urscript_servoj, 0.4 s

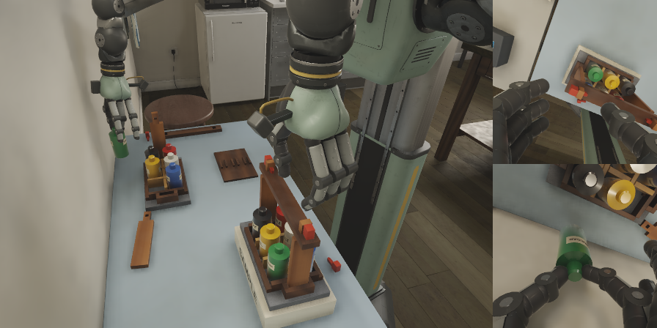R joints 86 57 -94 87 -71 -4 18, 598 -365 195, 18 8 -98, -22 98 4, 11, tips 0 -15 144, 23 78 145, 0 14 146, -23 78 145. L joints 138 47 -131 122 -71 25 -107, 454 264 365, 0 1 -100, 9 -100 0, 54, tips 0 37 145, 23 -35 147, 0 -35 147, -23 -35 147. Torso joints 835. Base. Camera 717 552 657, -42 -71 -57, -86 51 0
servoj([1.4936, 0.9895, -1.6405, 1.5249, -1.2331, -0.0614, 0.3093]) # right
rq_move(233) # right
set_thumb([0.000, -0.015, 0.144]) # right
set_index([0.023, 0.078, 0.145]) # right
set_middle([0.000, 0.014, 0.146]) # right
set_ring([-0.023, 0.078, 0.145]) # right
servoj([2.4116, 0.8125, -2.2804, 2.1250, -1.2463, 0.4282, -1.8727]) # left
rq_move(145) # left
set_thumb([0.000, 0.037, 0.145]) # left
set_index([0.023, -0.035, 0.147]) # left
set_middle([0.000, -0.035, 0.147]) # left
set_ring([-0.023, -0.035, 0.147]) # left
set_torso([0.835])
set_base([0.000, 0.000, 0.0000])

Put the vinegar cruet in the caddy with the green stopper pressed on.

servoj([1.5675, 0.9226, -1.6877, 1.7987, -1.2699, -0.1126, 0.6079]) # right
rq_move(255) # right
set_thumb([0.000, 0.005, 0.134]) # right
set_middle([0.000, -0.016, 0.129]) # right
servoj([2.4173, 0.8133, -2.2781, 2.1271, -1.2496, 0.4330, -1.8719]) # left
rq_move(146) # left
set_index([0.023, -0.035, 0.146]) # left
set_middle([0.000, -0.035, 0.146]) # left
set_ring([-0.023, -0.035, 0.146]) # left
set_torso([0.833])
set_base([0.000, 0.000, -0.0004])
